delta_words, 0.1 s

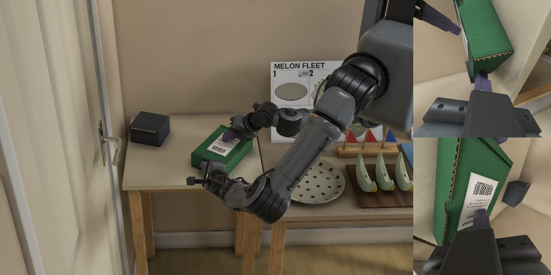R 66 1211 1673, -63 70 34, -76 -64 -10, 0. L -9 1242 1551, -29 30 91, -22 90 -36, 0. Base. Camera 1289, 0 59 81, 100 0 0

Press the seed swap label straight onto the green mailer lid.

R left 14 down 6 near 31 tipnear 1 ccw 1 L right 6 away 4 cw 1 open 1 B500500500
